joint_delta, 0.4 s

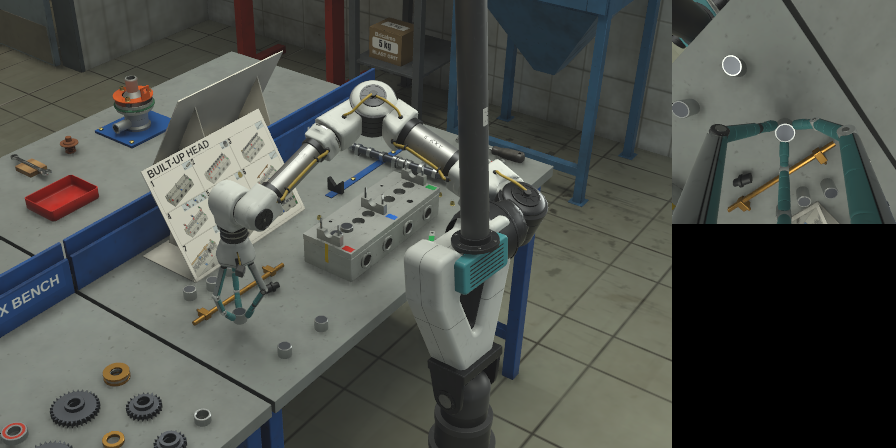R joints 116 0 -111 98 109 -68 64, 513 162 60, 0 1 -100, 90 44 1, 26, tips 0 -17 199, 17 11 199, -18 11 199. Torso joints 281. Base. Camera -820 1219 1388, 58 -60 -54, -72 -69 -2

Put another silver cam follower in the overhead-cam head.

R584663479620540487565485t500514496i483490494m517489493 T497 B500500500
